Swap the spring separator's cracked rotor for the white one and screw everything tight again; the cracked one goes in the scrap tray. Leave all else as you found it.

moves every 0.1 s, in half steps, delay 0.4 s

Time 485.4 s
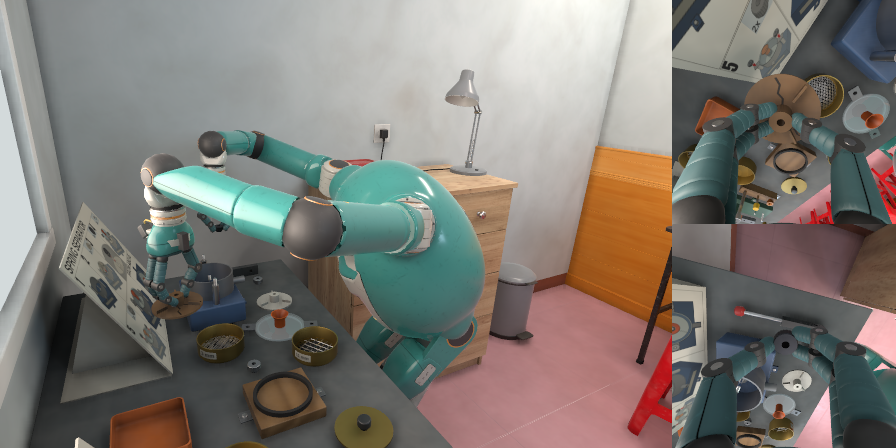C518 R417597538500600500573500568017t500483645i512517646m488516646e433551609 L425596429500600500554500584014t500515644i512484646m488483646e492550397

L504532401
L504534414500498500500
L504538439
L503536465
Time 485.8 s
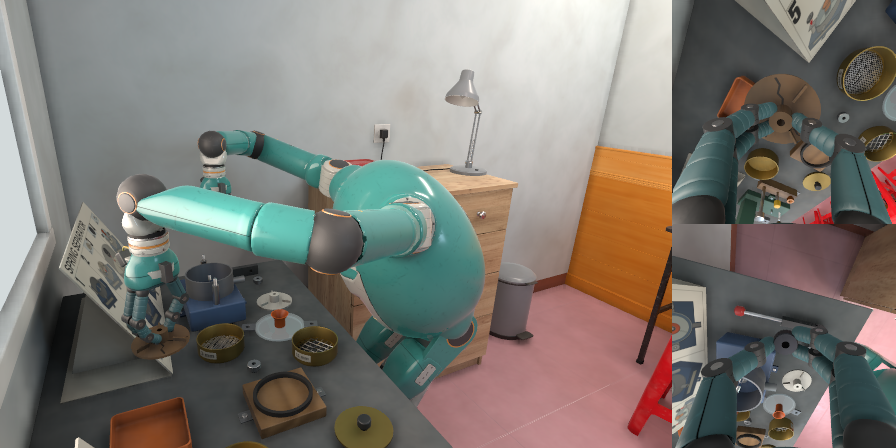C518 R417597537500600500573500568017t500483645i512517646m488516646e433551609 L425600405500600500554500584014t500515644i512484646m488483646e499553392

L500522487
L499506498
L500498500498500501500
L500498500
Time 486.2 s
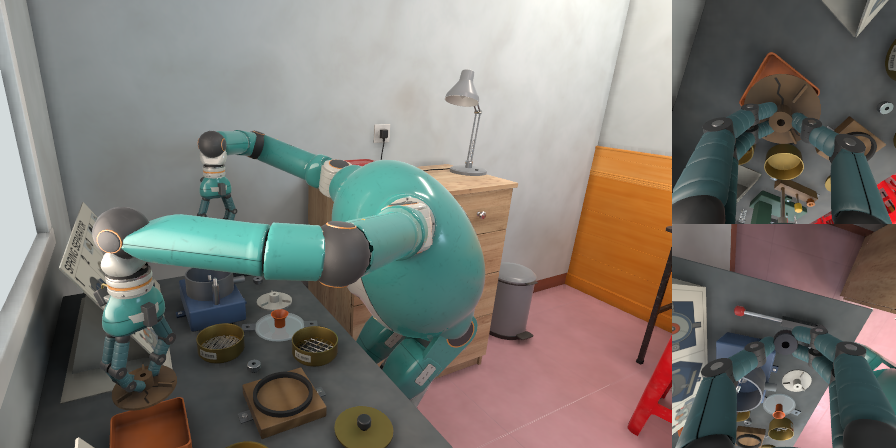C518 R417597537500600500573500568017t500483645i512517646m488516646e433551609 L426608387500600501553499585014t500515644i512485646m488483646e501557390

hold
hold
L501522502498500501500
L501544504496500501500
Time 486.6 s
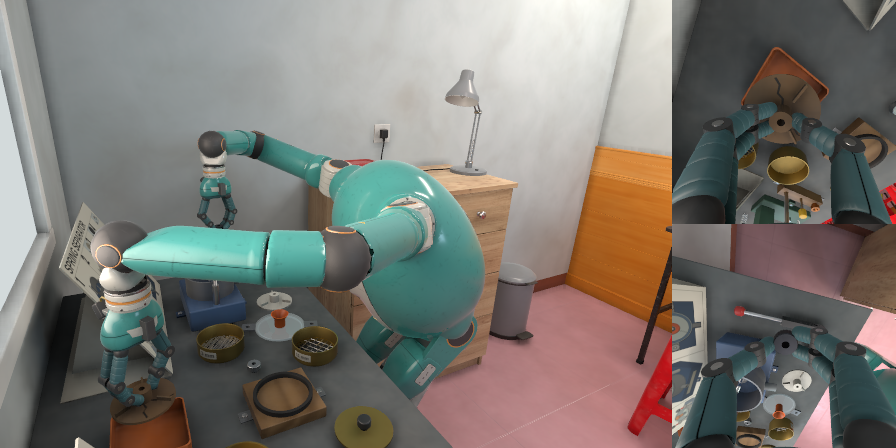C518 R417597538500600500573500568017t500483645i512517646m488516646e433551609 L426610385500600500553500585014t500515644i512485646m488483646e501558390

L503560503496500501500e506514494
L503566501496500501500e501514496
L501564502
L501558502
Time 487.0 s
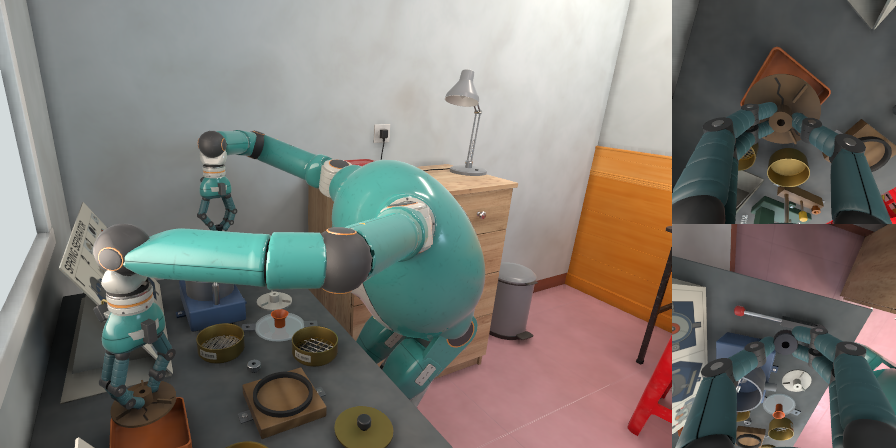C518 R417597538500600500573500568017t500483645i512517646m488516646e433550609 L426613385499600499553501585014t500515644i512485646m488483646e501558390

L500538500
L500526500
L500512500
hold
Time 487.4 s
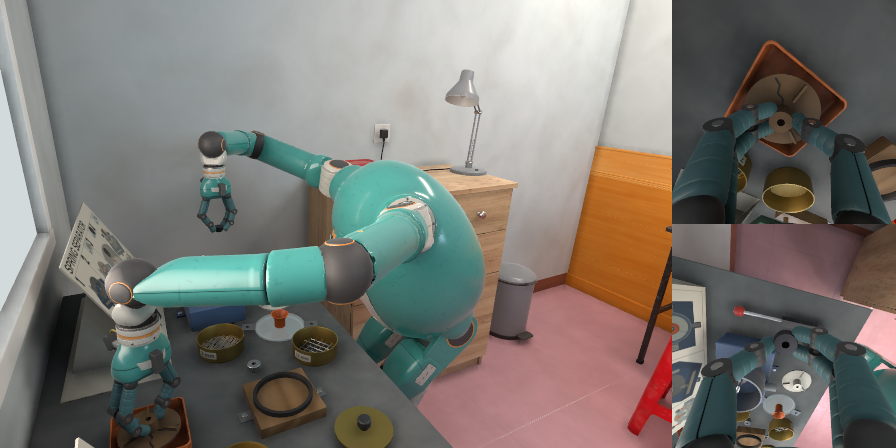C518 R417597537500600501573500568017t500483645i512517646m488516646e433551609 L426627386499600497553503585014t500515644i512485646m488483646e502562389

hold
hold
Lt500487494i500511496m500513495
Lt500501500i500501500m500501500
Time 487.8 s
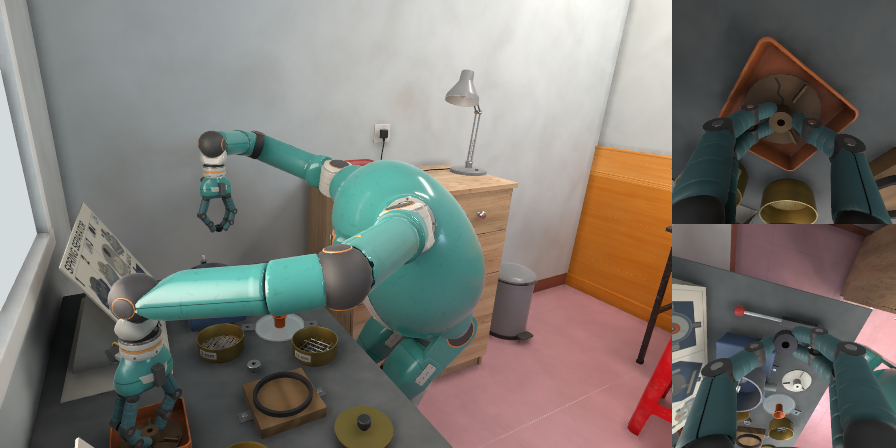C518 R417597538500600500573500568017t500483645i512517646m488516646e433551609 L426632385499600497553504585014t500515644i512485646m488483646e502565388

Lt500501500i500499500m500499500
Lt500502500i500497500m500497500
Lt500502500i500496500m500496500
L500500500t500507500i500492500m500492500
L500490500t500509500i500491500m500492500
L501476502t500507500i500494500m500495500
L502458512
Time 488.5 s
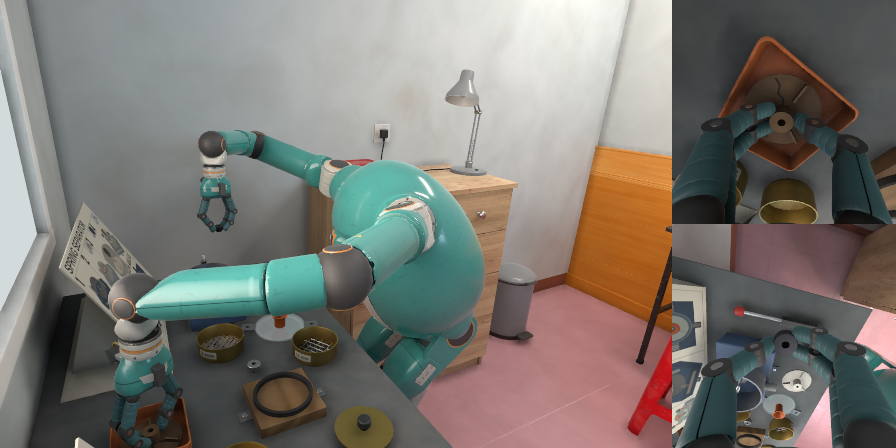C518 R417597538500600500573500568017t500483645i512517646m488516646e433551609 L426632385499600497553504585020t500519645i512482646m488481646e502565388

L507446527500502500500t500501501i500499501
L515450556500504500500
L525464584501504497500
L529474600501504497500
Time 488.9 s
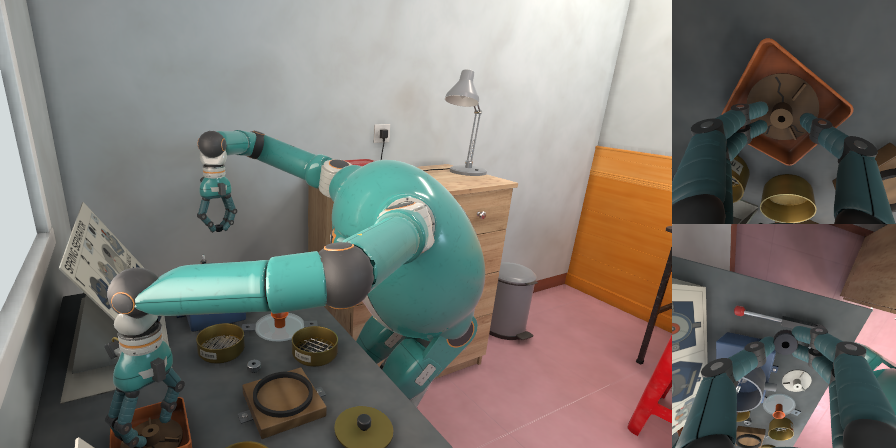C518 R417597537500600501573500568017t500483645i512517646m488516646e433551609 L427628386499600497553504585036t500527645i512474646m488473646e502564388

L529480602502504499500
L530484604502506499500
L533488605502506499500e490484508
L531490606502506499500
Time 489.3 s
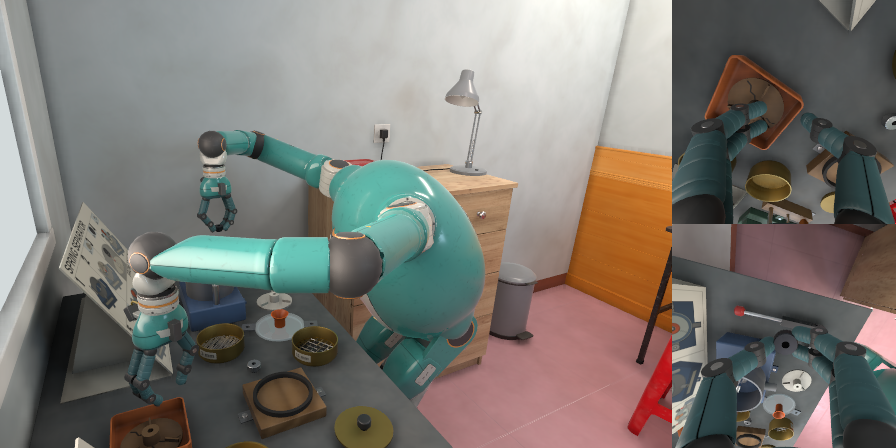C518 R417597538500600500573500568017t500483645i512517646m488516646e433551609 L431619400499600497555503584037t500527646i512473647m488473646e505559388

L530490604502506499500
L530492604
L530494604504504499500
L531496606504506499500
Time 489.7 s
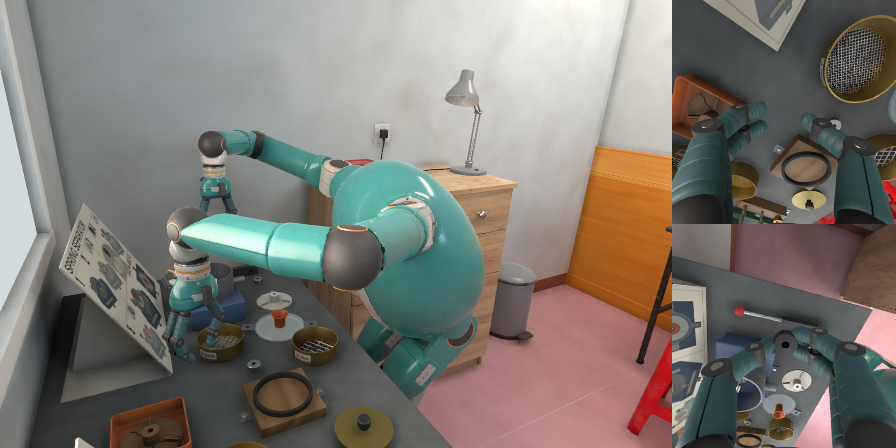C518 R417597537500600501573500568017t500483645i512517646m488516646e433550609 L438616422499600497558503581037t500527646i512473647m488473646e505556388

L531496606501506497500e453492529
L530496604501506497500e446486540
L530498604502506499500
L531500606502506499500
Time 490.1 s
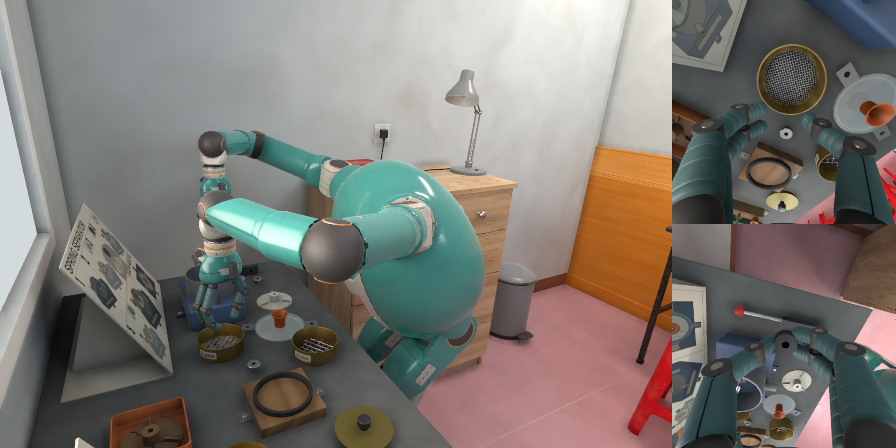C518 R417597538500600501573500568017t500483645i512517646m488516646e433550609 L444614444499600498561502579037t500527646i512473647m488473646e499555391

L531500606502504499500
L530502604502504499500
L529504602502506499500
L529508596502506499500e447496574
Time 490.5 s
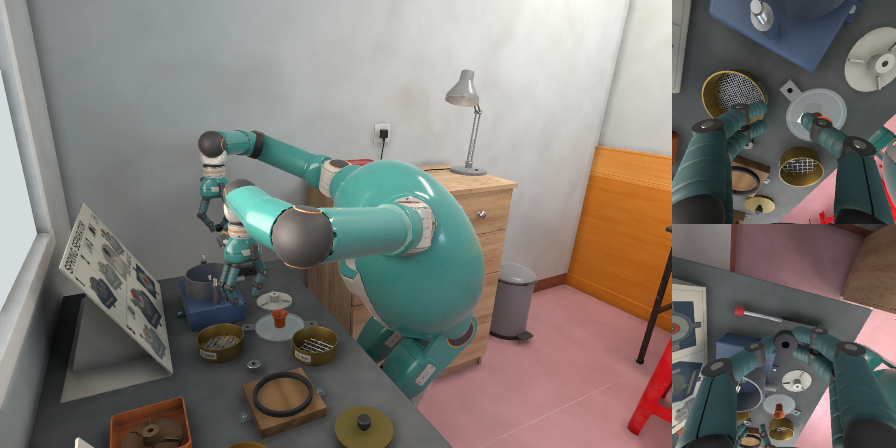C518 R417597538500600501573500568017t500483645i512517646m488516646e433550609 L451614467499600498565502576037t500527646i512473647m488473646e487553400

L525510584502504499500e456496573
L517516562502502499500
L511518538502502499500
L506514517
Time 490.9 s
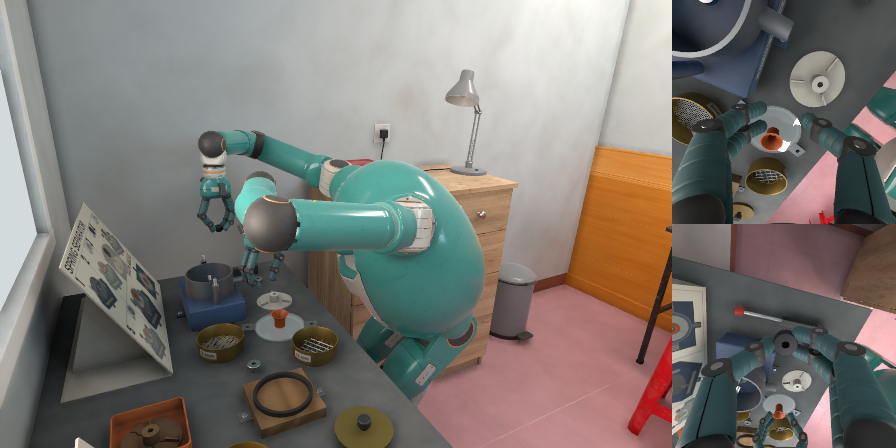C518 R417597538500600501573500568017t500483645i512517646m488516646e433550609 L458614489500600499568501574037t500527646i512473647m488473646e474554414

hold
hold
hold
L500500500
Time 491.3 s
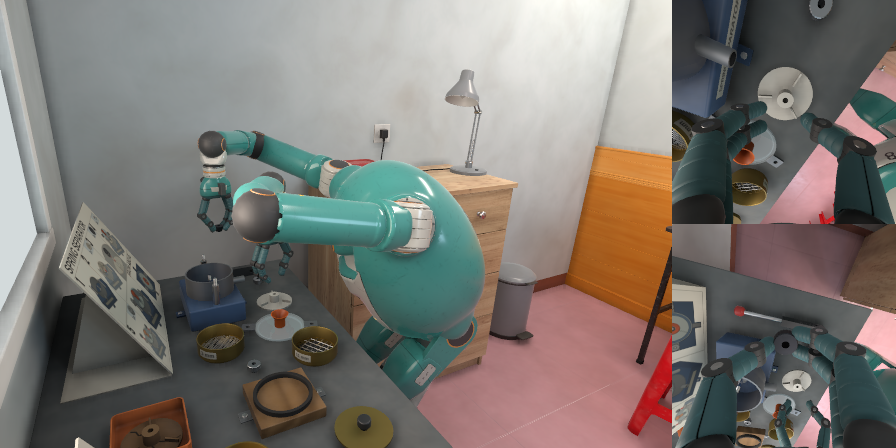C518 R417597538500600501573500568017t500483645i512517646m488516646e433551609 L462617501501600500569500572037t500527646i512473647m488473646e466554426

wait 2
L501518502
L501536502
L501550502
L500554500
L500548500
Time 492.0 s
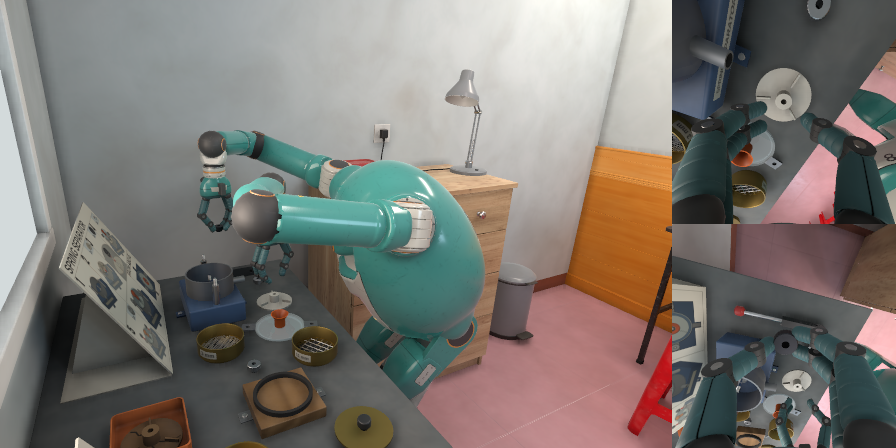C518 R417597538500600500573500568017t500483645i512517646m488516646e433551609 L462618501500600500569500572037t500527646i512473647m488473646e466554426

L500536500
L500520500
hold
hold
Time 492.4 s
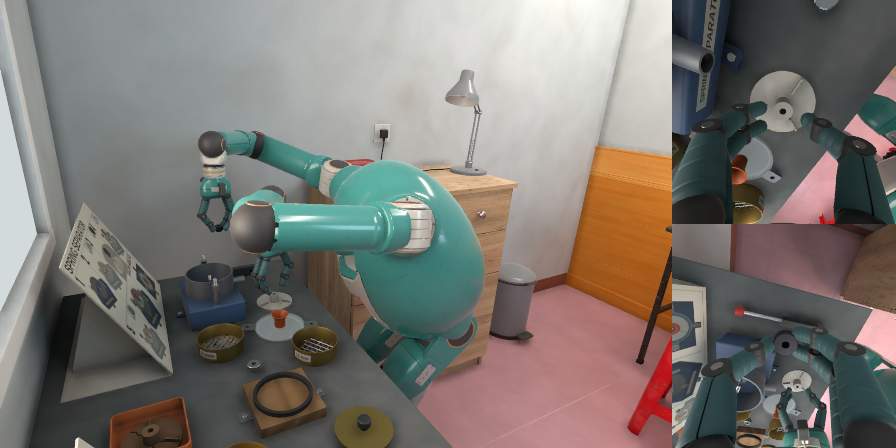C518 R417597538500600501573500568017t500483645i512517646m488516646e433551609 L462627502501600500569500573037t500527646i512473647m488473646e465561427

Rt500519492i500481492m500484494
hold
hold
Lt500491500i500509500m500508501
Lt500488500i500512500m500511501
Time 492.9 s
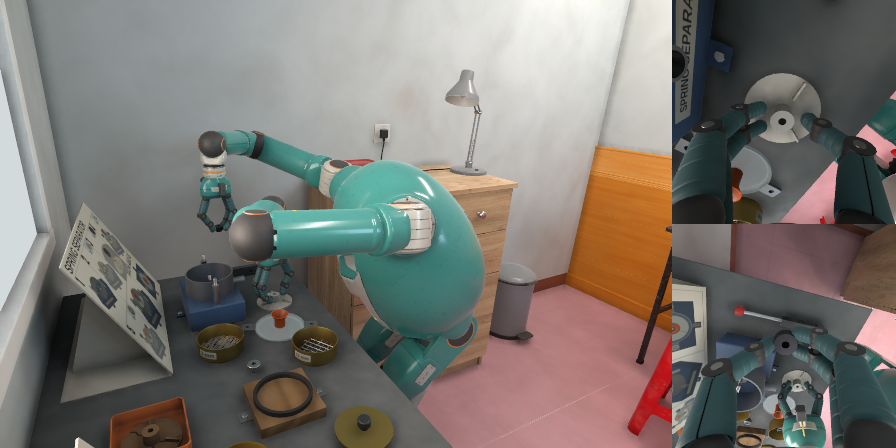C518 R417597538500600500573500568017t500483645i512517646m488516646e433551609 L462632502501600500569500572037t500527646i512473647m488473646e464564427

Lt500495500i500504500m500505500
Rt500519492i500482492m500486494 L500500500501502502500t500488496i500510497m500510497
Lt500477489i500519492m500518492
L500500500500500500500t500472485i500523490m500522491
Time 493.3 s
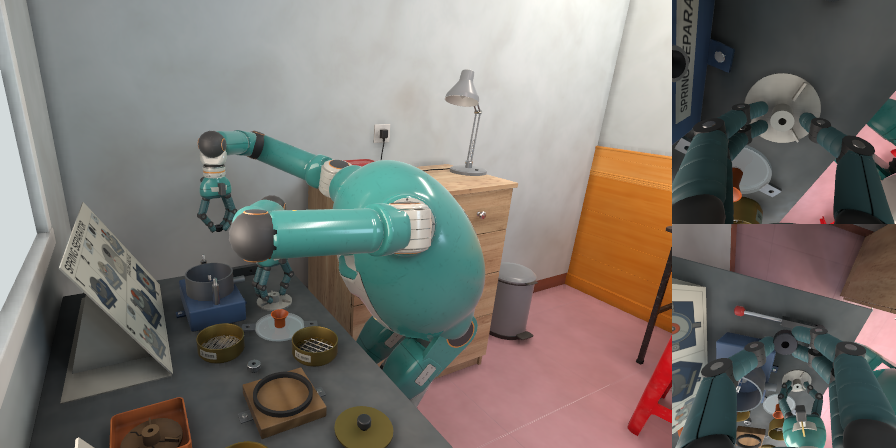C518 R417597538500600500573500568017t500482645i512517646m488516646e433551609 L462632502500600500569500572030t500524646i512477647m488476647e464564427

Lt500471484i500524489m500524490
Li500524489m500524490
Lm500524489
L500498500t500474486i500522491m500522491
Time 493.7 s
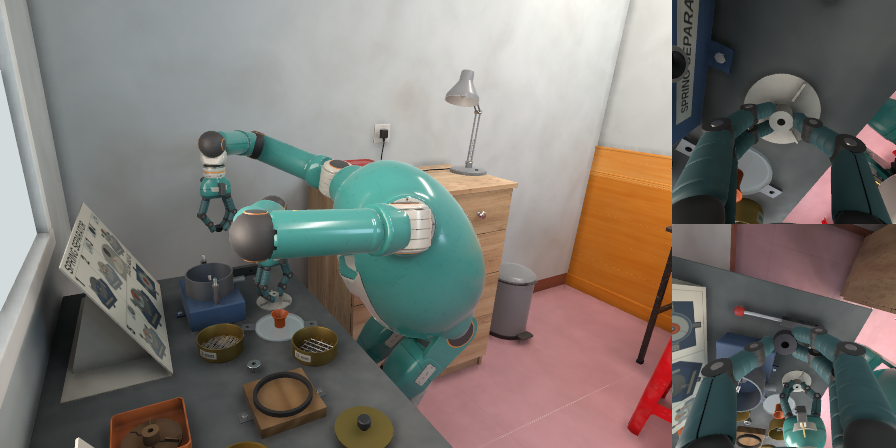C518 R417597538500600500573500568017t500482645i512516646m488515646e433551609 L462632502500600500570500572016t500516644i512484646m488483646e464564427

L500492500t500479490i500517493m500518493
L500484500t500481491i500516494m500517494
L500468500500498500500e503472503
L498452501500496500500m500517494
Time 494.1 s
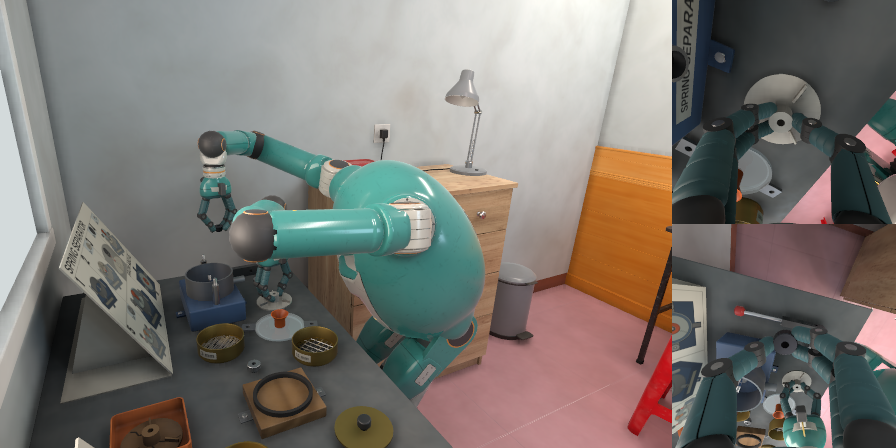C518 R417597538500600500573500568017t500482645i512516646m488515646e433551609 L462632502500600500569500572014t500515644i512484646m488483646e464564427

L494430500500494500500
L490414497500492500500
L483404495500492500500t500477489i500519492m500520492
L475404494500492500500t500475487i500521490m500522490
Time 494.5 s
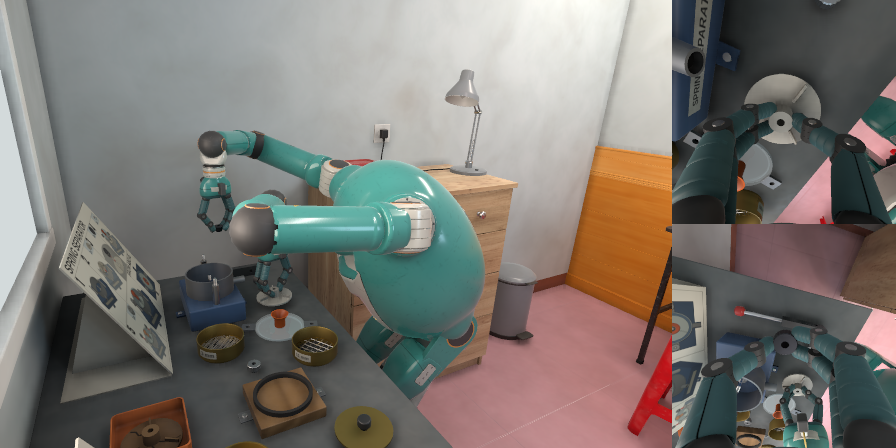C518 R417597537500600500573500568017t500482645i512516646m488515646e433551609 L462627502500600500569500573015t500516644i512484646m488483646e465561427

L461408490500492500500t500474486i500522490m500523490
L447418487498492501500
L430436482497492499500m500522490e506472506
L416456478500490500500e501484510
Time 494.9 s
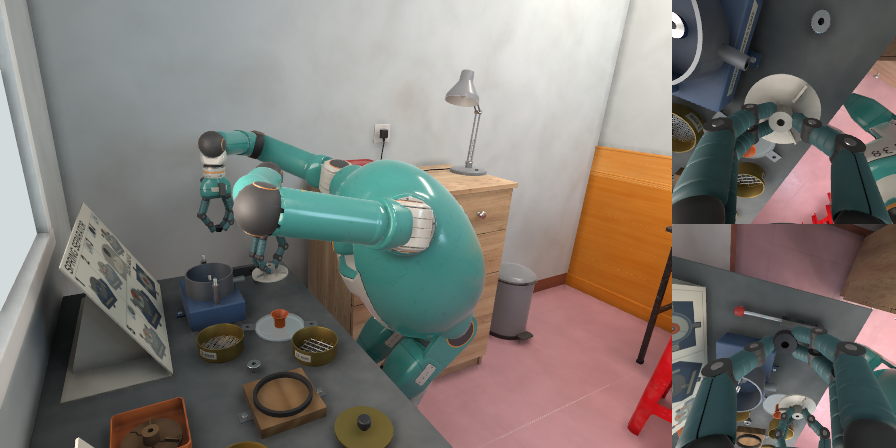C518 R417597538500600501573500568017t500482645i512516646m488515646e433550609 L459609501500600500564500576015t500515644i512484646m488483646e467551426

L407484475500490500500e495500510
L407508475500492500500
L418526478498492501500
L432538481499494503500
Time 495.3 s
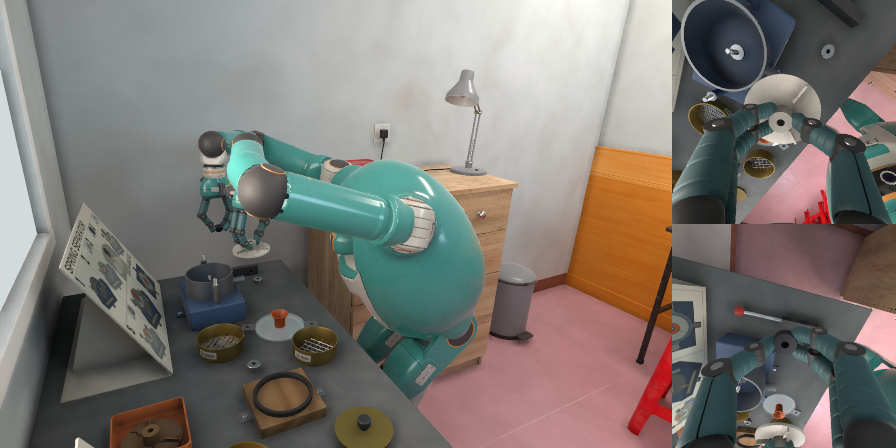C518 R417597538500600501573500568017t500482645i512516646m488515646e433550609 L446593498500600500560500580014t500515644i512484646m488483646e469543427

L454540489499496503500
L475534494501496502500
L490518497
L497506499
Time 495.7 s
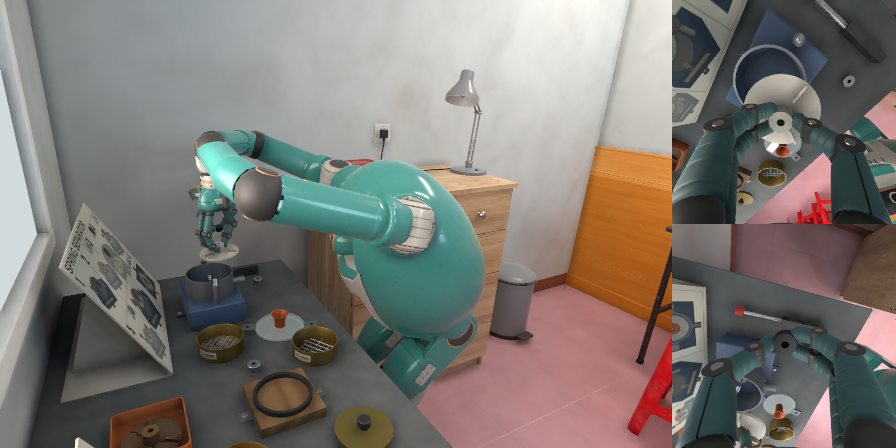C518 R417597538500600501573500568017t500482645i512516646m488515646e433550609 L428595493501600500554500584014t500515644i512484646m488483646e467545430

hold
hold
hold
L503516501496500501500
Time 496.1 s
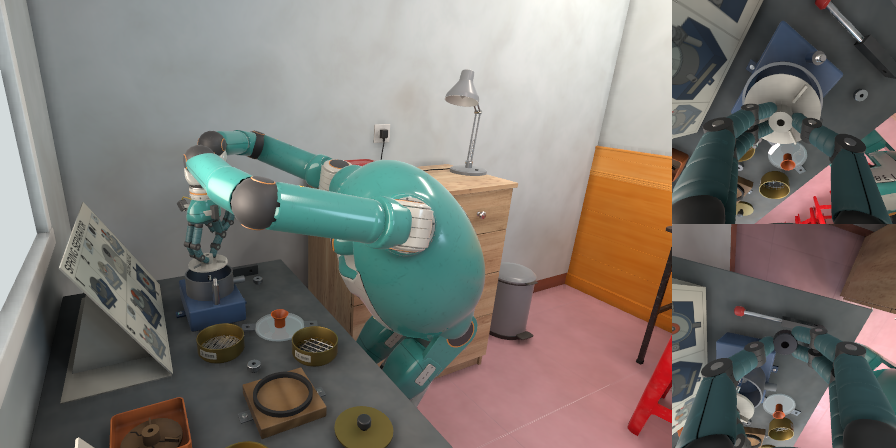C518 R417597537500600501573500568017t500482645i512516646m488515646e433550609 L423601492500600500553500585014t500515644i512484646m488483646e465550431

L503532501492500503500
L503536501
L501526502496500501500
L501520502
L500514500
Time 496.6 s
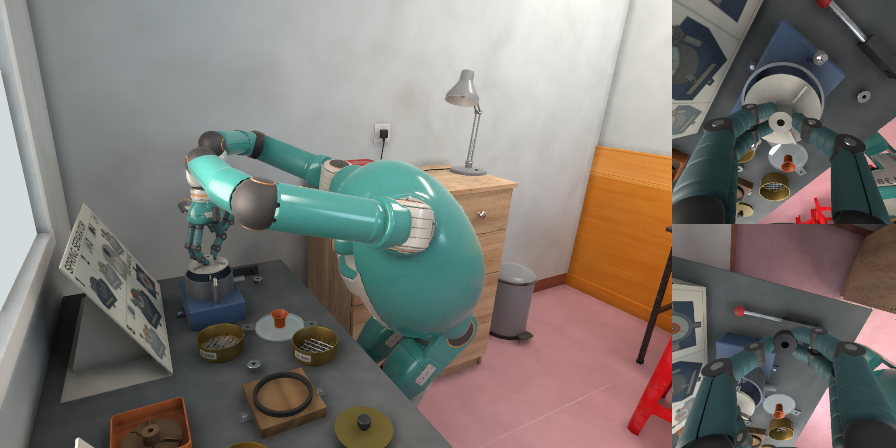C518 R417597537500600500573500568017t500482645i512516646m488515646e433550609 L423603492499600498552502585014t500515644i512484646m488483646e465550431

L500512500
L500510500
hold
hold
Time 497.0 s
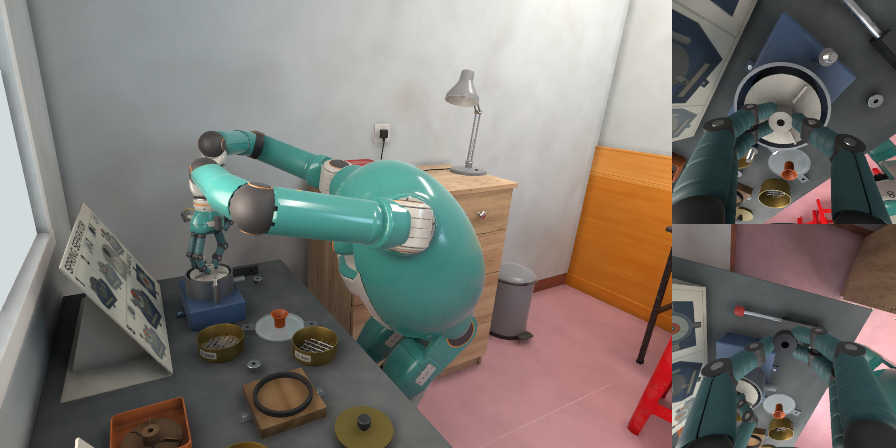C518 R417597538500600500573500568017t500482645i512516646m488515646e433550609 L423608492498600496552505585014t500515644i512484646m488483646e464552432

hold
L500510500
L500522500
L500530500
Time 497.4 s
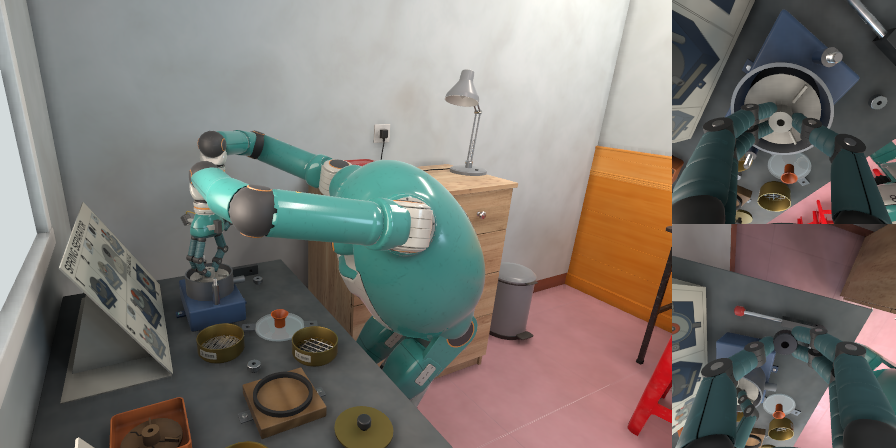C518 R417597538500600500573500568017t500482645i512516646m488515646e433550609 L423610492498600496552505585014t500515644i512484646m488483646e464553431

L500528500
L502522499
L502516499
L500510500t500475488i500522490m500523490
hold
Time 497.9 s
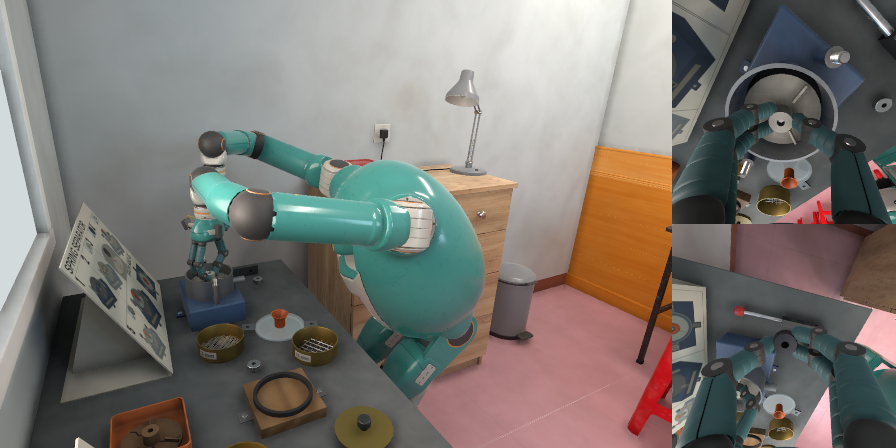C518 R417597538500600500573500568017t500482645i512516646m488515646e433550609 L423614492498600496552504585014t500515644i512484646m488483646e464556431

hold
Lt500487495i500512496m500512496
Lt500500499i500501500m500501500
Lt500501500i500499500m500499500
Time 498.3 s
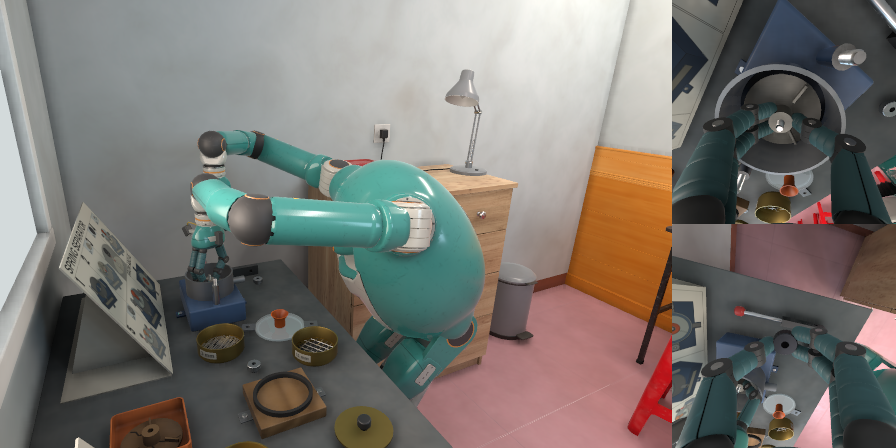C518 R417597538500600500573500568017t500482645i512516646m488515646e433550609 L423617492498600496552505585014t500515644i512484646m488483646e464557431

Lt500502500i500497500m500497500
Lt500503500i500497500m500497500
Lt500505500i500495500m500496500
L500490500t500506501i500494500m500496500
R501500496 L500476500i500496500
R503498480500494500500 L500456500m500499500
R504498458500488500500 L505442496500496500500
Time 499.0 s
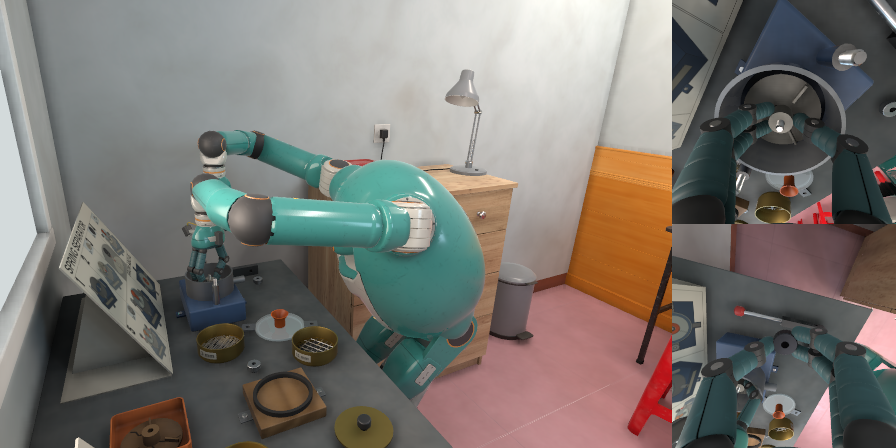C518 R417597538500600500573500568017t500482645i512516646m488515646e433551609 L423618492498600496552505585021t500519644i512481646m488480646e464558431

R506498432500482500500 L533440484503484501500e519460476
R508500414498476501500 L563450469502472499500e533462450
R511500405498474501500 L583470458502466499500e543472434
R512502402500472500500 L591490458504466499500
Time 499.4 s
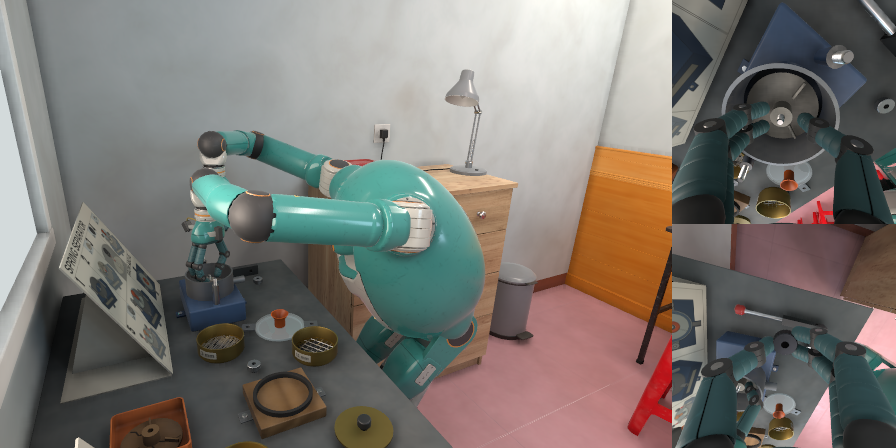C518 R417597536500600500572500569017t500482645i512516646m488515646e433551608 L423613492498600496552504585031t500524645i512476646m488476647e464555431

R512504401500472500500 L593504457504466499500
R511508403500472500500 L594514454502466499500
R509510412498474501500e495504413 L593522457502466499500
R510514425498478501500e500504426 L589530458503466497500
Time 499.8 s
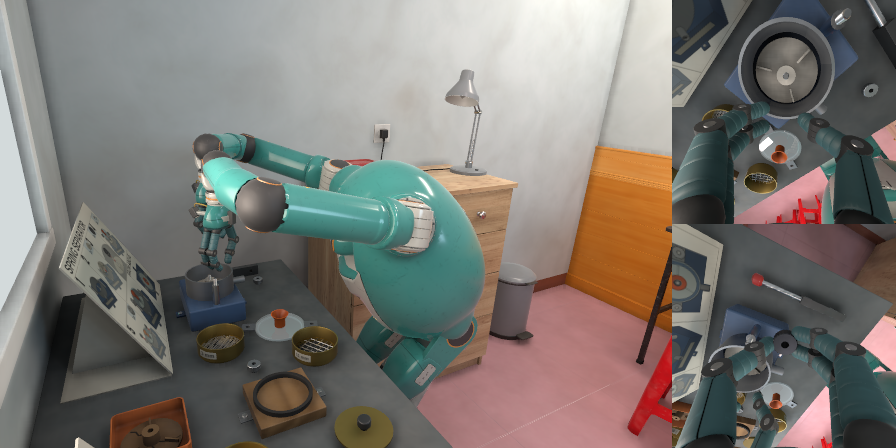C518 R419597519500600500560500580017t500482645i512516646m488515646e427551592 L434603486498600497537504593031t500524645i512476646m488476647e470548422

R507520447498484501500e501506453 L579538464503468497500
R504522469498490501500 L564544471501472497500
R500514487 L538544482499480498500
R499506498500498500500 L518538492499488498500
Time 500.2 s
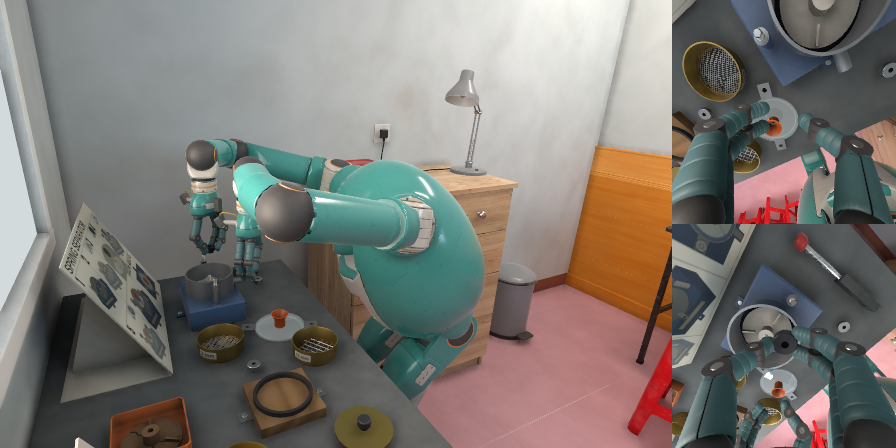C518 R421599498500600501542499591017t500482645i512516646m488515646e424553572 L454605477498600499512502599031t500524645i512476646m488476647e481547407

L506522498500494500500
L502508499
hold
hold
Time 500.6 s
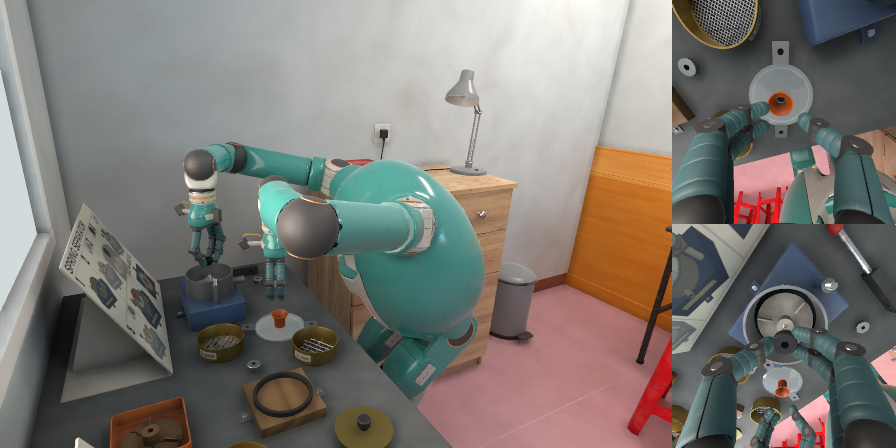C518 R422602490500600500535500594017t500482645i512516646m488515646e424554565 L468614471499600500492500600031t500524645i512476646m488476647e489550399

R500500500
hold
hold
R503516501500502500500 Lt500509500i500492500m500492500
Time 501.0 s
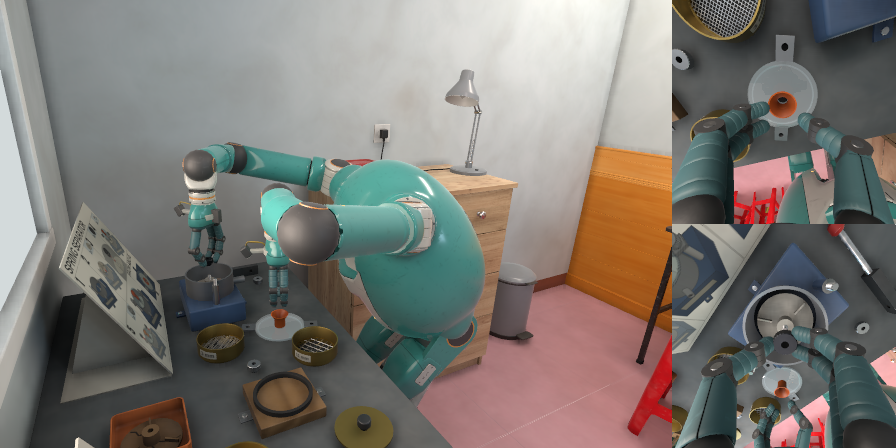C518 R422602491500600500534500594017t500482645i512516646m488515646e424554565 L468617470500600500489500599031t500524645i512476646m488476647e490552399

R503532501 Lt500510500i500491500m500491500
R501532502500502500500
R500522500
R500516500
R502512499 L500504500
R500510500 L500518500
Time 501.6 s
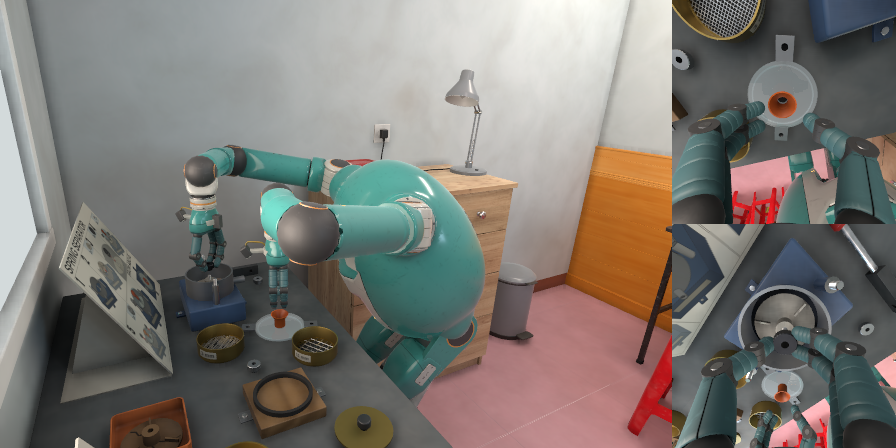C518 R422607491500600500535500594017t500482645i512516646m488515646e423556565 L468617470500600500489500599045t500532646i512470647m488470647e489552399

R500510500 L500536500e494516500
R500508500 L500550500501498497500e492522501
L500558500
L500550500500500500500
